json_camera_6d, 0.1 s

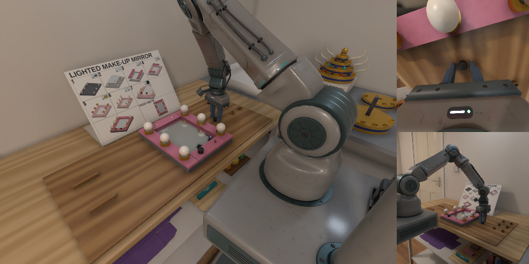R 80 -69 952, -1 81 59, -59 -48 65, 34. Base. Camera 534, 0 -81 -59
{"arm": {"position": [0.080, -0.069, 0.952], "rotation": [-0.806, 0.347, -0.480, -0.592, -0.481, 0.647], "gripper": 0.034}, "base": [0.000, 0.000, 0.000]}

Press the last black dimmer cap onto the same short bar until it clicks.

{"arm": {"position": [0.080, -0.066, 0.954], "rotation": [-0.806, 0.347, -0.480, -0.592, -0.482, 0.646], "gripper": 0.034}, "base": [0.000, 0.000, 0.000]}
